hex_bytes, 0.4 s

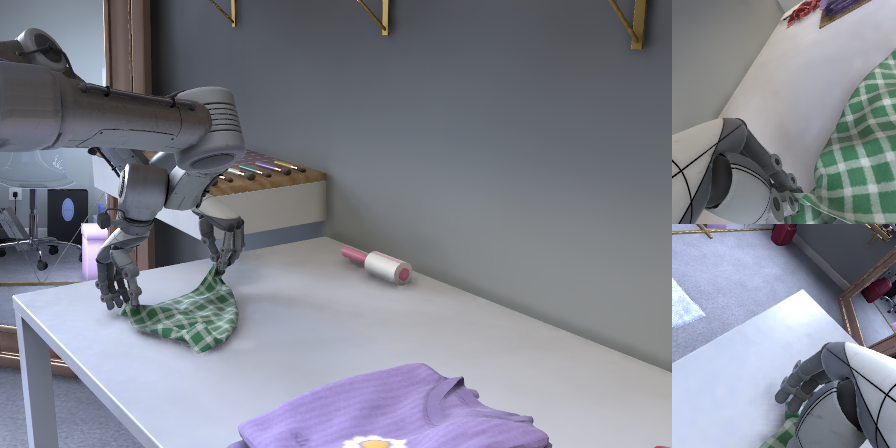R -396 544 1489, 17 97 -15, -72 22 66, 48, tips 13 19 134, 25 83 136, 6 83 135, -11 84 132. L -237 535 1683, 3 100 -1, -93 3 38, 0, tips 18 -47 134, 27 -55 136, 5 -48 134, -11 -51 131. Base. Camera 588, 0 26 97, 100 0 0

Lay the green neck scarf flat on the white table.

7707167966708289A18908008008008008008008008008008008008008047FD801800800800FFF800800800800800800800800800800800800800800800
